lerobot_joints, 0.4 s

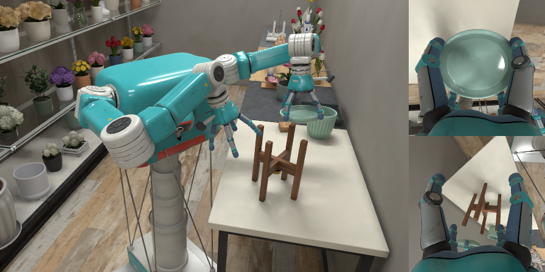R joints 91 34 -53 118 85 -92 -33, 365 2 287, 25 29 -92, -71 71 3, 126, tips 0 -72 123, 73 0 123, 0 73 123, -73 0 123. L joints 92 74 -58 118 -76 98 61, 411 262 317, 18 0 -98, 98 -8 18, 126, tips 0 73 123, 72 0 122, 0 -70 122, -72 0 122. Torso joints 411. Base. Camera 935 -629 763, -65 58 -48, 66 75 1
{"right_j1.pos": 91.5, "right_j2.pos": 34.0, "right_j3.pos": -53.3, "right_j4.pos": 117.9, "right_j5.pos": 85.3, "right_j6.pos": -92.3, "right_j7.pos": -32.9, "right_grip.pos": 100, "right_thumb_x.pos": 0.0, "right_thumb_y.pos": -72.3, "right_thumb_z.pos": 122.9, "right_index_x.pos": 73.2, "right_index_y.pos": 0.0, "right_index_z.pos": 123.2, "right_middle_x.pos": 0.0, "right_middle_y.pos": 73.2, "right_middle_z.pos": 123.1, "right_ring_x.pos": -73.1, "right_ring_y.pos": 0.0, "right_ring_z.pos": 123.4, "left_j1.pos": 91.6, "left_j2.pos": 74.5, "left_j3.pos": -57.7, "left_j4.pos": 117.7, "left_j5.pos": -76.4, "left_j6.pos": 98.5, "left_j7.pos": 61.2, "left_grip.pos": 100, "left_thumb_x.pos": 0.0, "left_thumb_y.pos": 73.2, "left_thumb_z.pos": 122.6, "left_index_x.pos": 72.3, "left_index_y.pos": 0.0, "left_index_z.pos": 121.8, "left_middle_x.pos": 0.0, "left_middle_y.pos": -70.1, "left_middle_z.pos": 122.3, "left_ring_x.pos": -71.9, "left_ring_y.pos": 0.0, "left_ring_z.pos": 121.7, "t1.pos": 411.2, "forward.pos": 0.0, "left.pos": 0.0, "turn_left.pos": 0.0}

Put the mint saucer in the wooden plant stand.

{"right_j1.pos": 93.8, "right_j2.pos": 32.6, "right_j3.pos": -53.5, "right_j4.pos": 116.0, "right_j5.pos": 87.1, "right_j6.pos": -93.9, "right_j7.pos": -36.9, "right_grip.pos": 100, "right_thumb_x.pos": 0.0, "right_thumb_y.pos": -71.9, "right_thumb_z.pos": 123.0, "right_index_x.pos": 73.1, "right_index_y.pos": 0.0, "right_index_z.pos": 123.2, "right_middle_x.pos": 0.0, "right_middle_y.pos": 73.2, "right_middle_z.pos": 123.2, "right_ring_x.pos": -73.0, "right_ring_y.pos": 0.0, "right_ring_z.pos": 123.5, "left_j1.pos": 89.6, "left_j2.pos": 67.6, "left_j3.pos": -59.5, "left_j4.pos": 118.7, "left_j5.pos": -71.4, "left_j6.pos": 99.1, "left_j7.pos": 60.1, "left_grip.pos": 91, "left_thumb_x.pos": 0.0, "left_thumb_y.pos": 53.2, "left_thumb_z.pos": 127.6, "left_index_x.pos": 39.3, "left_index_y.pos": 6.0, "left_index_z.pos": 126.8, "left_middle_x.pos": 0.0, "left_middle_y.pos": -43.1, "left_middle_z.pos": 127.3, "left_ring_x.pos": -38.9, "left_ring_y.pos": 6.0, "left_ring_z.pos": 126.7, "t1.pos": 411.2, "forward.pos": 0.0, "left.pos": 0.0, "turn_left.pos": 0.0}
